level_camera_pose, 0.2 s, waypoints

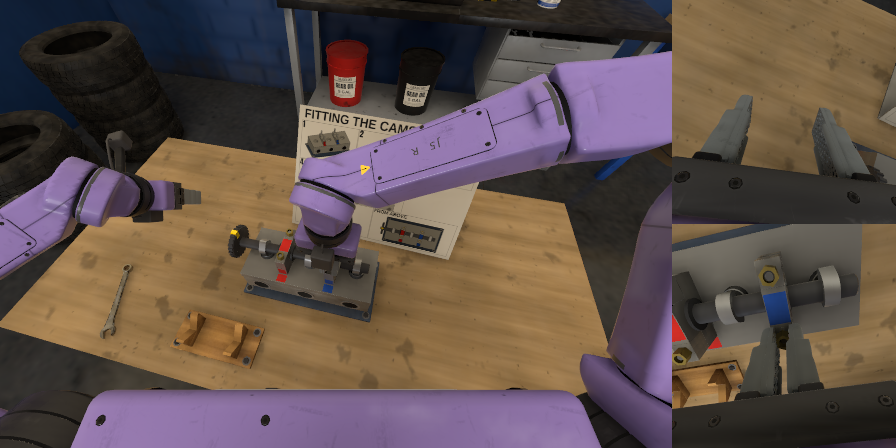R -12 458 215, 0 100 0, 97 0 -24, 12. L -330 434 360, 0 79 62, 100 0 0, 58. Base. Head 0 56. Camera 611, 0 83 56, 100 0 0
R497615304500600500597500476012 L418608340500579562600500500058 B500500500 E500500

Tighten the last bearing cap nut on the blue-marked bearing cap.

R497614304500600500558500418000
